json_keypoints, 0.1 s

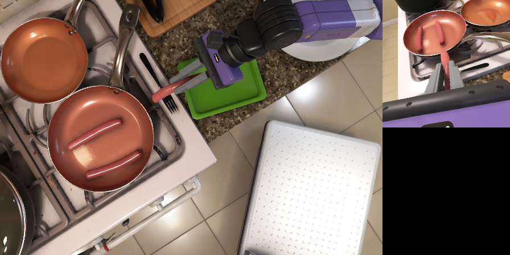R 298 621 1064, -46 62 -63, 80 60 0, 14. Camera 157 558 1924, 6 2 -100, 22 -98 0
{"arm": {"points": [352.9, 545.7, 1139.8, 284.0, 610.6, 1064.1, 311.2, 630.8, 1064.2]}}

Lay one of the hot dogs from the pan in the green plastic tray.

{"arm": {"points": [389.6, 513.1, 1124.3, 320.7, 577.5, 1048.2, 346.9, 597.2, 1048.2]}}
